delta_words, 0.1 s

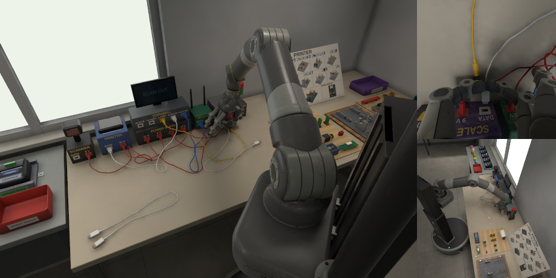R 72 791 1076, -13 99 -7, -90 -14 -41, 0, tips 0 -13 158, 30 102 173, 0 7 161, -30 100 174. Base. Camera 816, -1 63 78, 100 2 0

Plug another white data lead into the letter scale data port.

R left 1 up 1 away 2t500504498i500496502m500492496r500497502 B500500500
